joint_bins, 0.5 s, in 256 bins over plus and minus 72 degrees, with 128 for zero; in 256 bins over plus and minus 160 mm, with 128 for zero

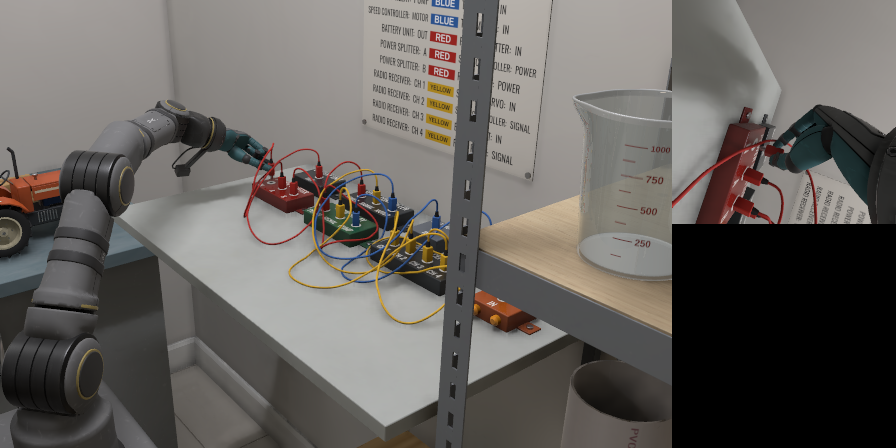R joints -41 34 6 61 -67 54 13, 586 302 59, 56 -61 -57, 76 64 6, 3, tips 9 25 105, 15 44 106, 5 38 53. Torso joints 323. Base. Camera -134 -864 511, 56 73 -39, 80 -61 0

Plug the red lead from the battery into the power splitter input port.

127 126 126 135 123 124 138 0 128 132 127 129 124 127 128 128 129 128 128 128 128
